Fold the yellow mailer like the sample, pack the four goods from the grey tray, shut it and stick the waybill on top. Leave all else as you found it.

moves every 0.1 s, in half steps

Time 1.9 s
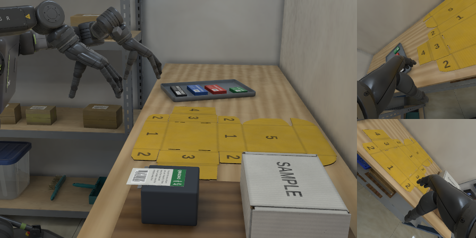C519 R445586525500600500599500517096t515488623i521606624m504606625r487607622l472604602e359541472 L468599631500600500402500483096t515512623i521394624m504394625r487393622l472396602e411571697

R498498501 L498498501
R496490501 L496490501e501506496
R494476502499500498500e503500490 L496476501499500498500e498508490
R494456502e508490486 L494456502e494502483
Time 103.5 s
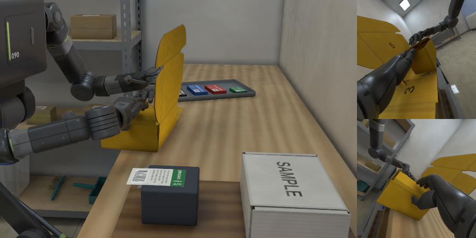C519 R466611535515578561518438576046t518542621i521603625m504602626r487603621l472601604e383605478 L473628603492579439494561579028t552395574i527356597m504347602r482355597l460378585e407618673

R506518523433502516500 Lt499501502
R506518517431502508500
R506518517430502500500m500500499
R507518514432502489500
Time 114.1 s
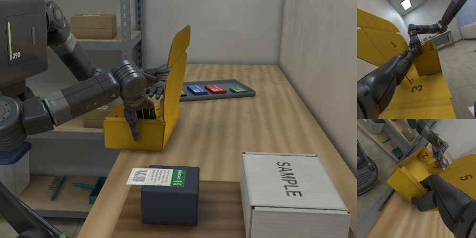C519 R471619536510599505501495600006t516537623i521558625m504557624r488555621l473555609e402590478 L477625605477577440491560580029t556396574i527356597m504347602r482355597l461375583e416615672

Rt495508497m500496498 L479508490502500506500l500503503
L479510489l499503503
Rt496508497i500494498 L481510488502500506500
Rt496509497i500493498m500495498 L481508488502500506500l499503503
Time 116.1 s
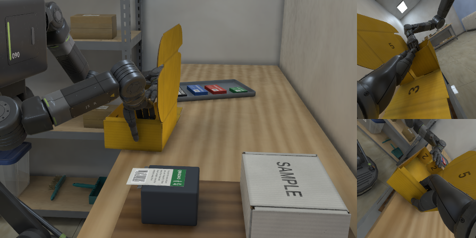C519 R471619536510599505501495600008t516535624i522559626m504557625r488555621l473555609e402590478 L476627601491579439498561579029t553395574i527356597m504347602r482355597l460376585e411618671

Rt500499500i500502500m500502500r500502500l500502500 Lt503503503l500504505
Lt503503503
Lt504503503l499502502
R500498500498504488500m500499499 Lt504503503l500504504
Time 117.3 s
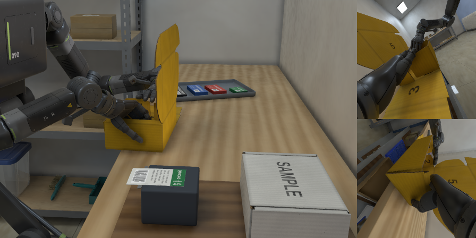C519 R473621536566575493516495599012t515533623i521560625m505559624r488559622l472558609e380600472 L476627601492579439499561579029t555396574i527356597m504347602r482355597l460378586e411618671

R501520497 Ll498500497
R501524497t500502499 Lt504503503l498499496
R501530497t500503499m499499500l501498499 Lt506504503l499501498
R501532497 Lt505504503l501500499
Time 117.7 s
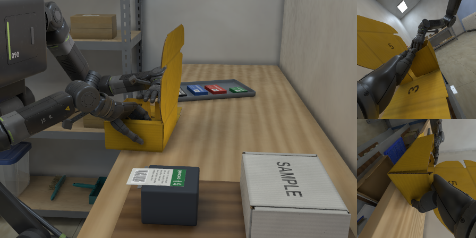C519 R474622536567574493517494598013t514532623i522561625m504558624r488558621l472558609e378602472 L476627602490579439498561579029t555395574i527356597m504347602r482355597l458378583e412618671

Rm499501500r501498499 Lt506505503l501499500
Rt502505499l502498500 Lt505504504l502500502
Rt503505499 Lt508505504
R501524496t503506499
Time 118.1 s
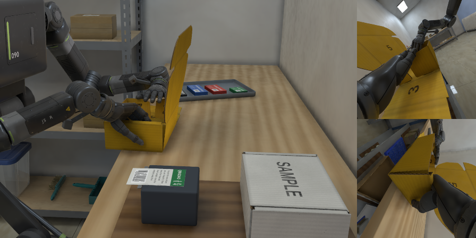C519 R474622536566575493517495598013t513532623i522561625m503559624r489557621l473557609e379602472 L476627601490579439498561579030t557396574i527356597m504347602r482355597l460376583e412618671

Rt502502500i499498499m501501501r499502501l500499500 Lt505504503l501501503
Rt502506499i499496499m501500500 Ll500500501
Rt502509498i499495499m500499500r499501500 Lt503504504l501502503
Ri500496499 Ll500503504
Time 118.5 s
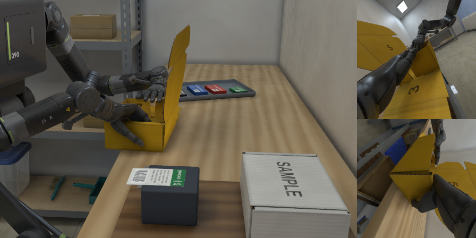C519 R474623536566575492518495598011t513532623i521557624m504559624r488559621l472558610e378602472 L476627602491579439498561579030t556396575i527356597m504347602r482355597l461375583e412618671

R501514496i500499499l500500499 Lt504504503l500503504
R501504496499496498500t502504499i500502500m500502500r500502500l500502500 Ll500503504
R502494495t502500501i500505501m500504501r500504501l500506500 L495514498503500503500t504503502l500504505
R502486499t502498501i500506501m500504501r500504501 L491514499504502511500t506504502l499505505
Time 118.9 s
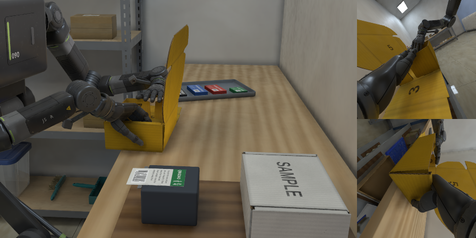C519 R474622536566575492517496598014t515532624i521560625m504561625r487561621l472562609e379601472 L475627601491578439498561579030t556397575i527356597m504347602r482355597l462376584e411618671

R503484501t501498501m500503501l500506500 L487514500505502513500t506504502l499505505
Rl500503500 L489514500504502511500t506504502l498504504
R501498502r500501500 L491514499l498503502
R501506502i500499500 L494516500504500505500t503502502l498503502
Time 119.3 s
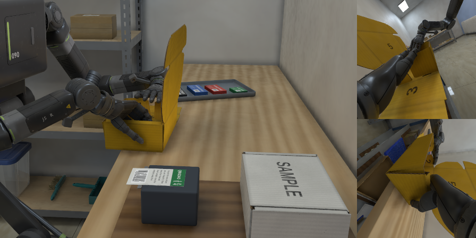C519 R474620536567574493516495599020t515530625i521564625m504564626r487563622l472566609e379601472 L474627602486578439495561579031t559398574i527356597m504347602r482355597l461377585e412617672

R500512500 Ll498503503
R500514500i500498500 L496514499l498501502
R500514500 Lt499502503l497501502
R502514499t500501499 Lt498501503l498503504
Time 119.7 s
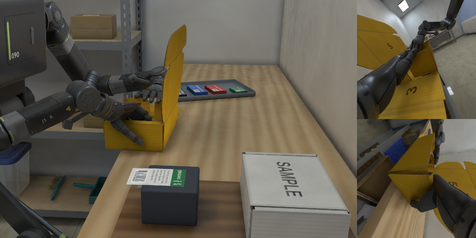C519 R474622537567574493516495599019t515529625i521563625m504563626r487564622l472566609e379601472 L474627602486578439495561579030t557397574i527356597m504347602r482355597l459375582e411617672

Lt498501503l499505506
R501512497t500502499 Ll499506506
Ri501499500 Lt500502502l499506506
Ll499505505
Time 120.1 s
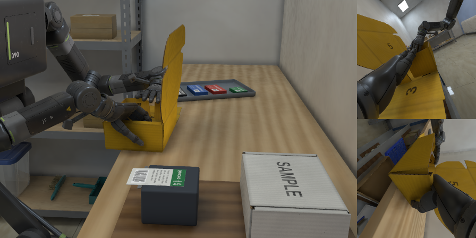C519 R474622537566575493516495599019t514529624i521563626m504563626r487564622l472566609e379601472 L474627602486578439495561579030t554396575i527356597m504347602r482355597l460378585e411617672

L499514498l499504505
Rt501503500i500499500 Lt503502502l499504505
Lt505503501l499504505
Rt502503500 Lt504502501
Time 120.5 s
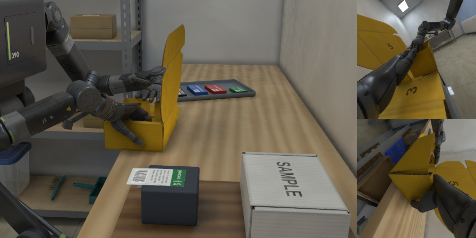C519 R474622537566575493516495599019t514530624i522563626m504563626r487564622l472566609e379601472 L474627602486578439496561579030t555397575i527356597m504347602r482355597l460376584e411617672

Rt501501500m500497500r500497500l500497500 Lt502502501
R502506499t501507498i499495499m500498499r500493500l500493500 L501514497503500503500t503502501l500505505
R503502497t502520494i499489497m500495498 L503514497503500501500t501501501
Rt504531487i499484494m501492496 Lt496499502
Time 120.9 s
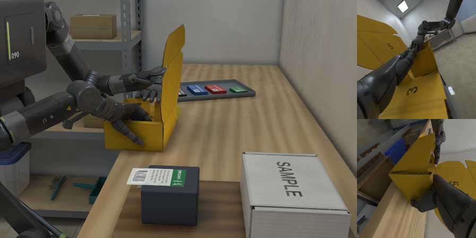C519 R474622536566575492517495599011t515532624i521557624m504560624r487558622l472559609e379601472 L474627602487578439497561579030t555397574i527356597m504347602r482355597l461378586e411617672

R503502497501498497500t504531487r501495498 Lt500501502
Rt503528488i499491496r501494498l500498500 Lt499501502l498503503
Rt503525490i499493497m500497499r501495498 L499512498503498503500t498500501
Rt502522492i500495498m500498500r500496498 Lt499500501
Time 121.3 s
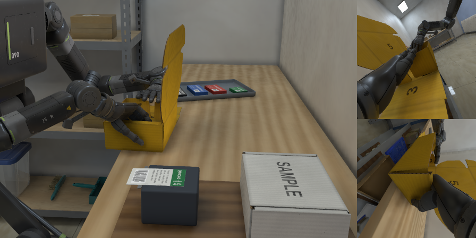C519 R474622536566575492517496598008t515534624i520556624m504557623r488557622l472558610e379601472 L474627601488578439497561579029t552396574i527356597m504347602r482355597l461378586e411618672

Rt502518493i500496499m500499500 Ll498503503
R501504497t501515495i500498499m500500501r500497499 Lt499501502
Rt501512496i500500501m500501500r500498499 L500510500t499500502
Rt500509497i500501500 Ll498503503
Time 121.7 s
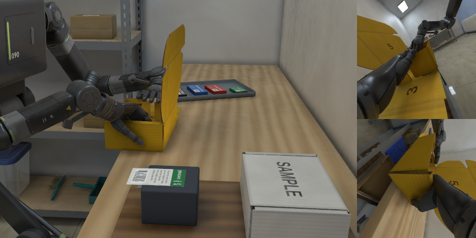C519 R474622536566575492517496598010t515533624i521557625m504558624r487558622l472558610e379601472 L474627602488578439497561579028t552395575i527356597m504347602r482355597l460378586e411618672

Rt500508498i500501500 Ll498502502
Rt500507498i500501500m500501500 Lt499501500
Rt501510497i500498499r500499500 Lt498500500
Rt502513496i500496499m500499500r500498499 Lt500501500
